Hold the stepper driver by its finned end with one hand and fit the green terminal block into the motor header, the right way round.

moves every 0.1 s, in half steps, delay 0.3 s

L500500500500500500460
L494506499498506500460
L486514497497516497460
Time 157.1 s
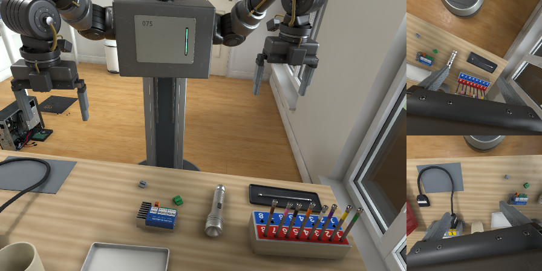C534 R420584381500600500599500513110e384504432 L550567401500600500599500513110e565495462

L469532493495536495460
L453550489492558492460
L438564485490574489470
L432570484491582486500e476512478
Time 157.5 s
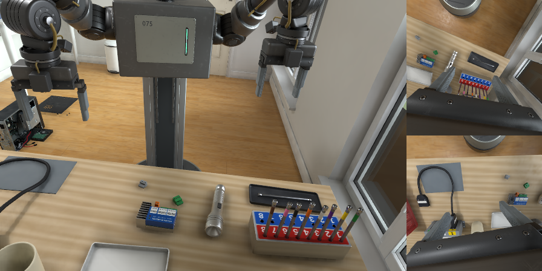C534 R421584381499600500599501513110e384504432 L549568400501600499600500509084e566496462

L430572483492582484500e469522466
L429572485492584482500e466528461
L430572483492582480500e458528459
L430572483495582478500e443522462
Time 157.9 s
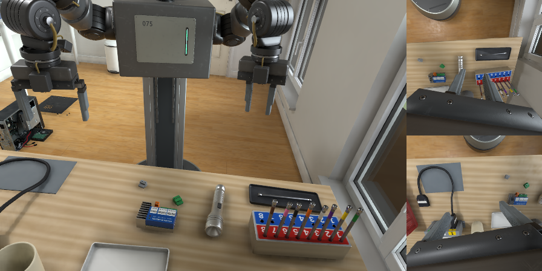C534 R421584381499600500599501513110e384504432 L539579398506600492594492466040e563498459

L430572483497582477500e440534457
L429572485498582475500e438540457
L429572485498580473500
L430572483499580471500
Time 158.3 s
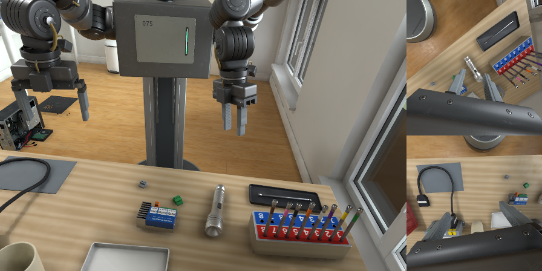C534 R421584381499600500599501513110e384504432 L524595394513597482554478419040e555503451

L432570484502578467500
L430570483502578466500e411550469
L432572484504578464500e413562469
L430572483504578464500e428582466
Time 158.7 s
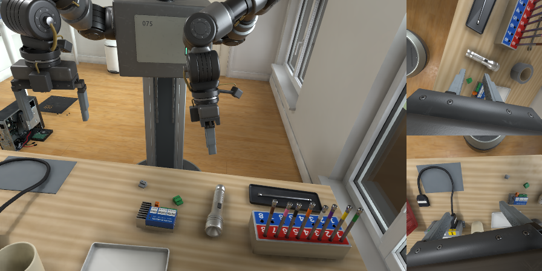C534 R421584381499600500599501513110e384504432 L510609391519594473500472404040e541510443

L432570484507576463500e434594468
L433568486507572461500e429590477
L447556490506558466500e432566490
L461538493504540476500e452550495
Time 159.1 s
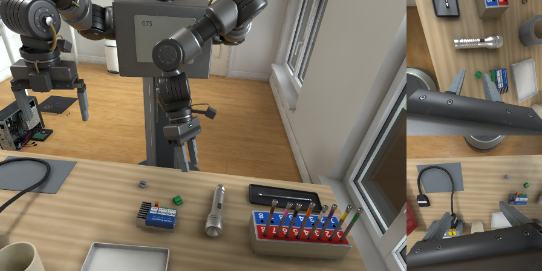C534 R420584381500600500599501513110e384504432 L497623388525590464446482417040e524522437

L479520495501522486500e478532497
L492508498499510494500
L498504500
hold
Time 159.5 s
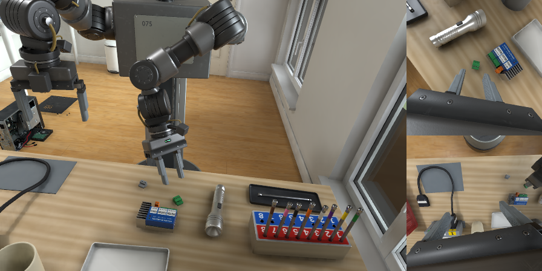C534 R420584381500600500599500513110e384504432 L487632386529586459419499441040e513536434

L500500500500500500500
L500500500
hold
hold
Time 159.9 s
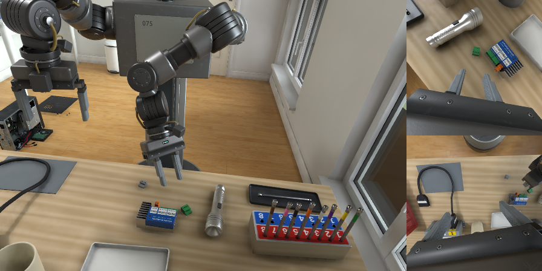C534 R421584381499600500599501513110e384504432 L487633386529586457418500443040e511538434

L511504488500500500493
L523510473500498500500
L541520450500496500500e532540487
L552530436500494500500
